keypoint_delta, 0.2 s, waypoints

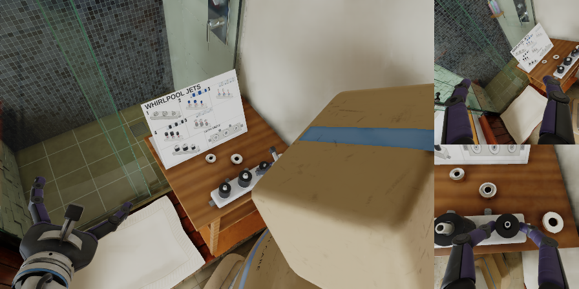R 220 960 555, -26 81 52, 89 0 45, 35, tips 0 -25 146, 0 26 146. L -217 453 197, -12 49 87, 90 42 -12, 126, tips 0 75 146, 0 -74 147. Base. Camera 1036, 2 82 57, 100 -3 0

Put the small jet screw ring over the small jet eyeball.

R500500500496501498504501502t500498500i500502500 L500500500500500500500500500 B500500500
